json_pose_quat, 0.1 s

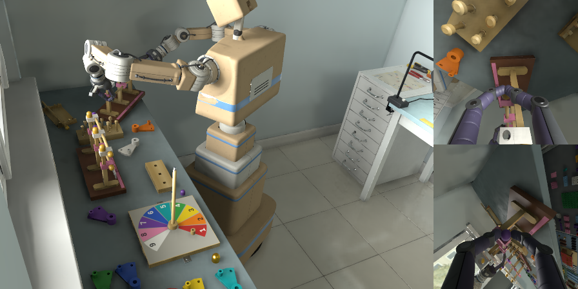R 560 63 123, 26 81 -52, -67 -24 -70, 14, tips 0 -15 146, 0 15 146. L 457 362 128, 14 -39 -91, 94 34 0, 0, tips 0 4 144, 0 -5 145. Base. Camera -779 1425 1051, 42 -70 -58, -82 -57 9
{"right": {"position": [0.560, 0.063, 0.123], "rotation": [0.484, -0.785, 0.381, 0.071], "gripper": 0.014, "thumb": [0.000, -0.015, 0.146], "index": [0.000, 0.015, 0.146]}, "left": {"position": [0.457, 0.362, 0.128], "rotation": [0.172, 0.563, 0.799, -0.121], "gripper": 0.000, "thumb": [0.000, 0.004, 0.144], "index": [0.000, -0.005, 0.145]}, "base": [0.000, 0.000, 0.000]}

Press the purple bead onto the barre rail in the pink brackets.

{"right": {"position": [0.557, 0.071, 0.123], "rotation": [0.487, -0.783, 0.381, 0.072], "gripper": 0.000, "thumb": [0.000, -0.010, 0.144], "index": [0.000, 0.007, 0.143]}, "left": {"position": [0.459, 0.360, 0.128], "thumb": [0.000, -0.014, 0.132], "index": [0.000, 0.025, 0.125]}}
